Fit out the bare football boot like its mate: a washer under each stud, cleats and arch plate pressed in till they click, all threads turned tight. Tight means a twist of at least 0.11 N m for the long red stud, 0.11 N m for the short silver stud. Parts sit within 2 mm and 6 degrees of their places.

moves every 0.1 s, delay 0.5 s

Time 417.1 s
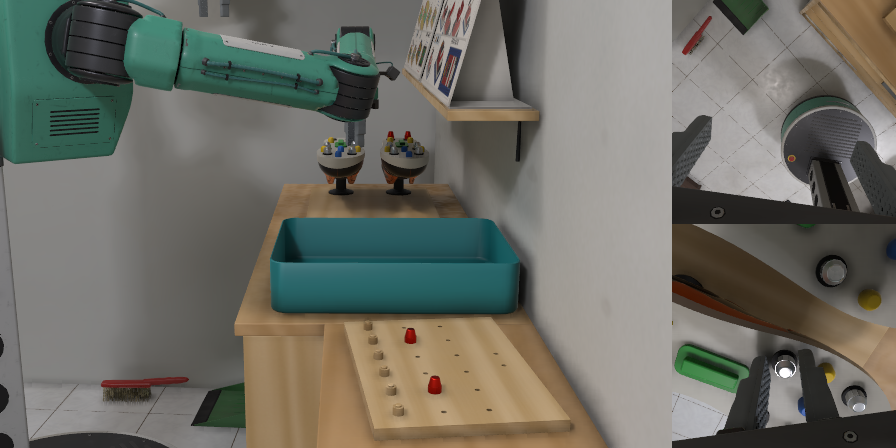C515 R510572700500600501556501417023e504533607 L426504773499600500555501416110e333464768

R500499498500446500500
R500499499500446500500
R500499499500446500500
R500499498500446500500
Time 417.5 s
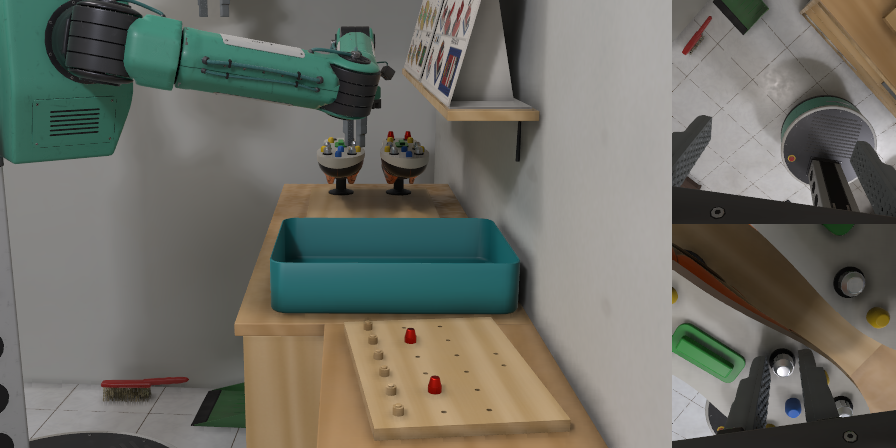C515 R510572699500600500585501448023e505531606 L426504773499600500555501416110e333464768

R500499498500446500500
R499499498500446500500
R499499499500446500500e499500504
R500499499500446500500
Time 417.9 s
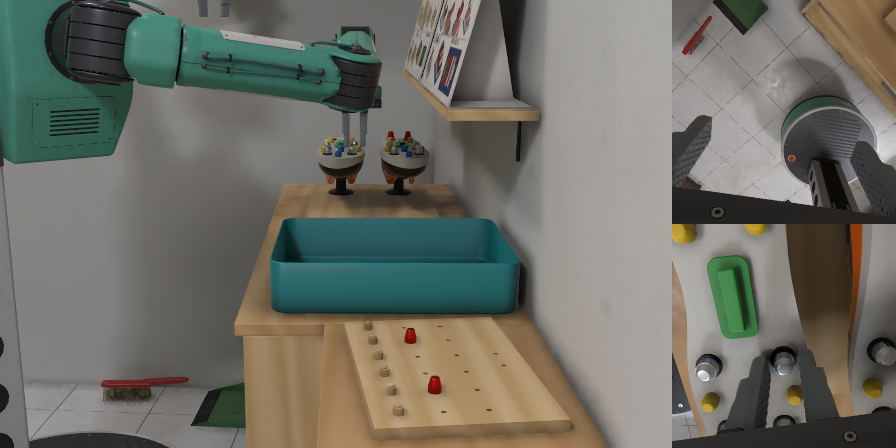C515 R510572699500600500596500527023e505528606 L426504773499600500555501416110e333464768

R500499499500446500500
R500499498500446500500
R499499498500446500500
R499498499500446500500
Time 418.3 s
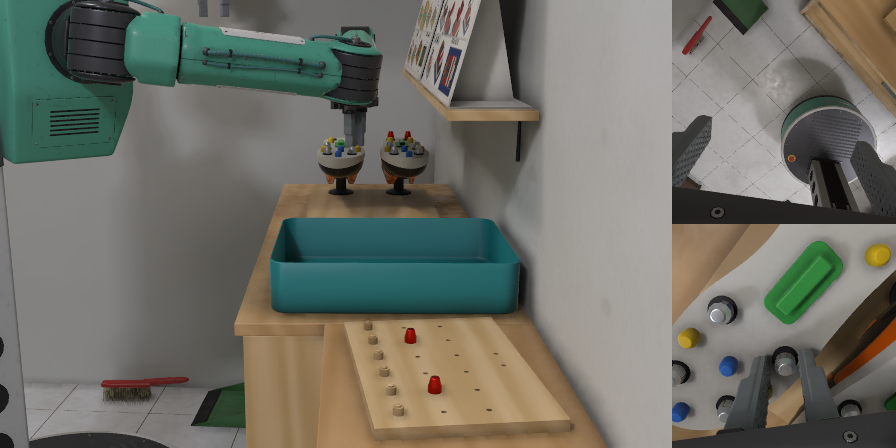C515 R510572699500600500544500590023e506526606 L426504773499600500555501416110e333464768

R500499499500446500500
R500500499500448500500
R500499499500465500500
R499498499500486499500
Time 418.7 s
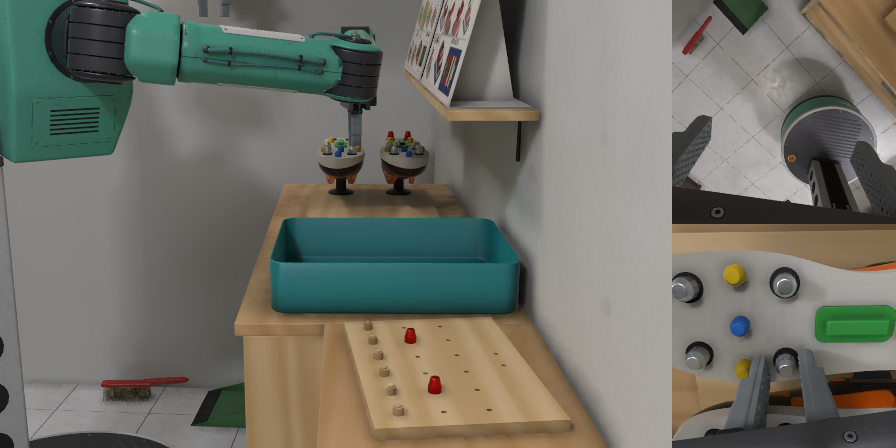C515 R510572699500600500464500593023e506524605 L426504773499600500555501416110e333464768

hold
R500499498500500500500
hold
R500499498500500500477
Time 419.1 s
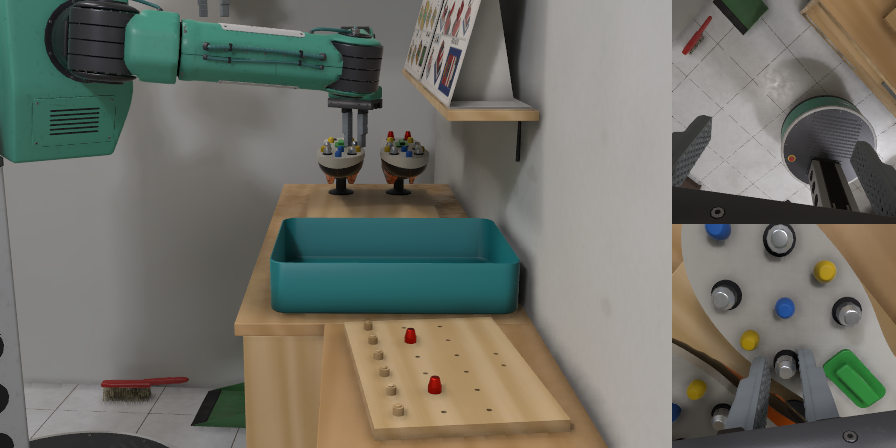C515 R510572699500600500409500541023e506523605 L426504773499600500555501416110e333464768

R499499499
hold
hold
R500499499500502500500
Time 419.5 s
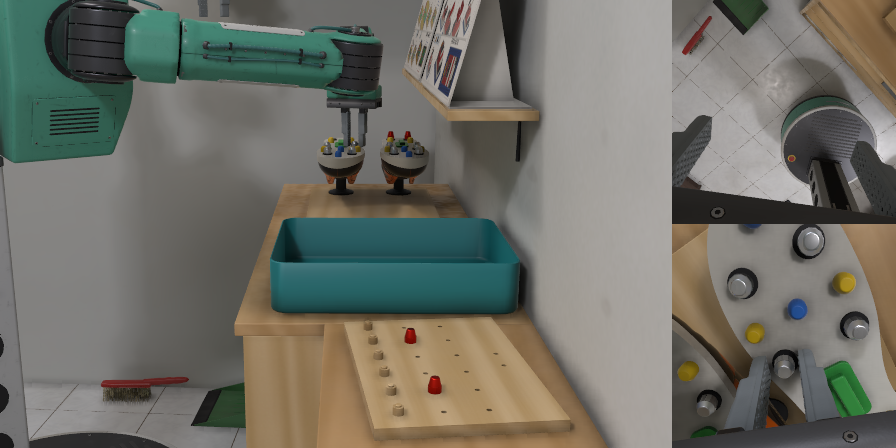C515 R510572699500600500406500535023e506522605 L426504773499600500555501416110e333464768

R500499499500519500500
R500499498500541500500
R500499498500551500500
R500499498500553500500
R501499498500554500500
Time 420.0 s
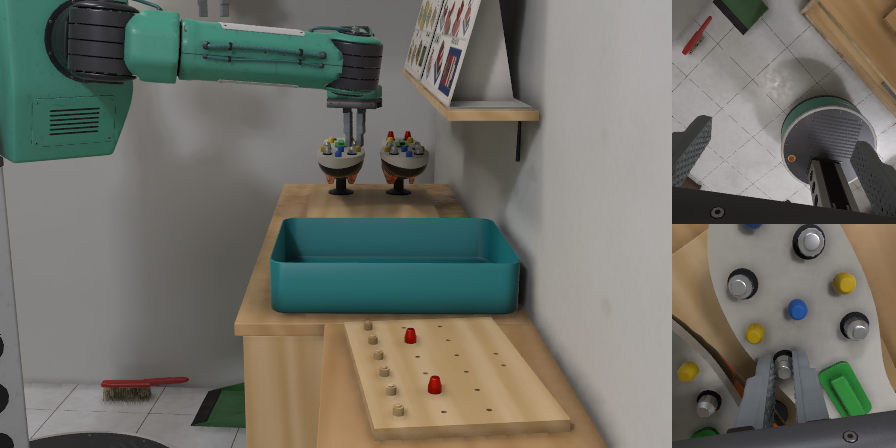C515 R510572699500600500406500535014e506523605 L426504773499600500555501416110e333464768

R501499498500555500500
R501499498500554499500
R501499498500554499500e498509503
R501499497500554500500
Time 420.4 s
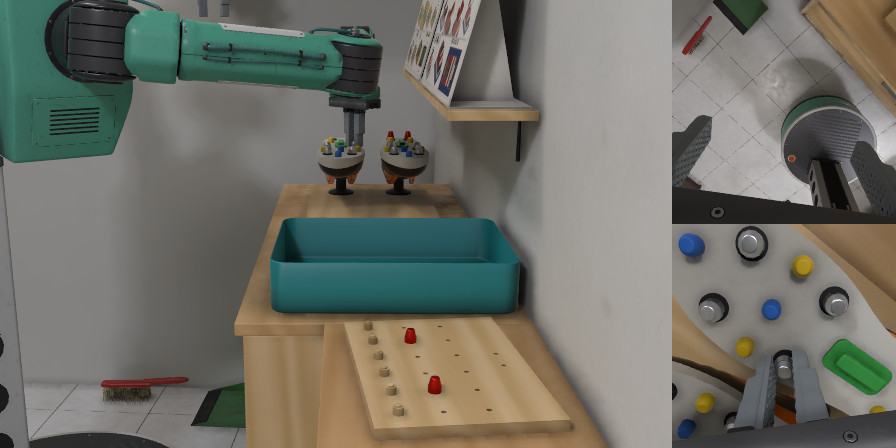C515 R509572699500600500436500577014e506523606 L426504773499600500555501416110e333464768

R501499497500554500500
R501499497500542500500
R501499496500527500500
R500499496499520500500
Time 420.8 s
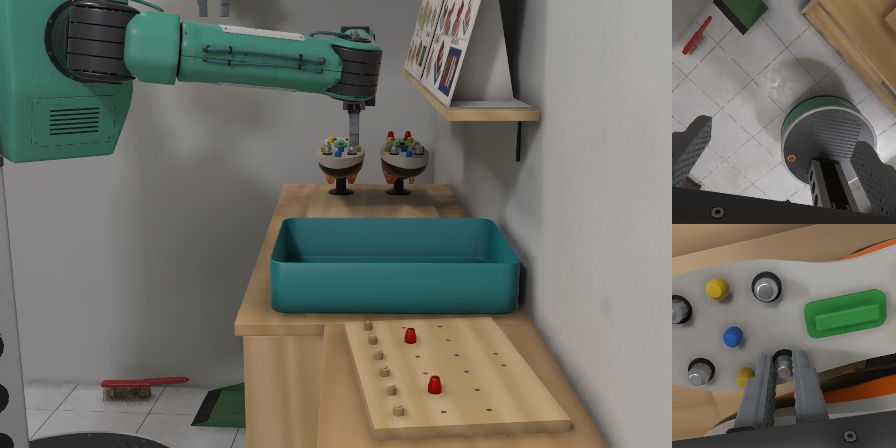C515 R509572700499600500523500597014e506526606 L426504773499600500555501416110e333464768

R500499496499518500500
R500499496499518500500
R500499496499519500500
R500499496500530500500
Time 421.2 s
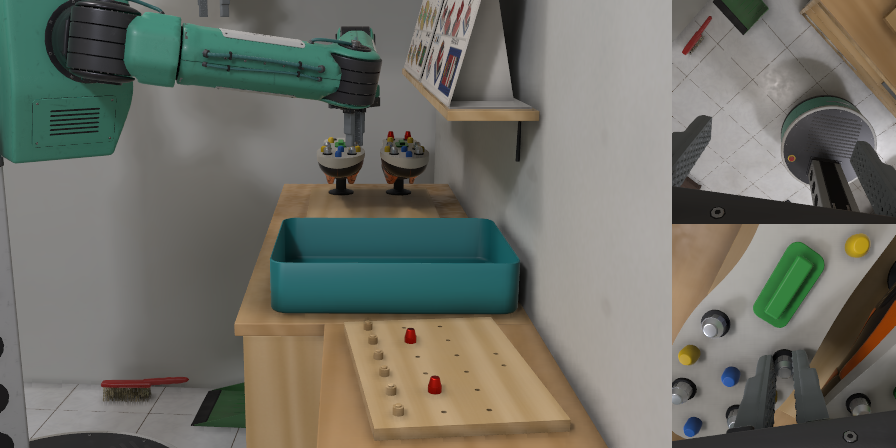C515 R509572700499600500577500563014e505528606 L426504773499600500555501416110e333464768

R500499496500544500500
R500499496499552500500
R499499496499554501500
R499499496500554501500
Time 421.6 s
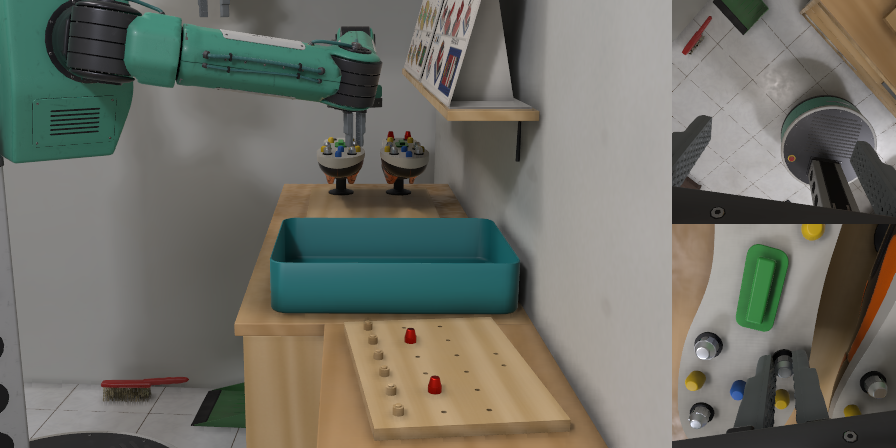C515 R509572700499600501594500535014e505529606 L426504773499600500555501416110e333464768

R499499496500552501500
R499499496500536501500
R499499496499514501500
hold
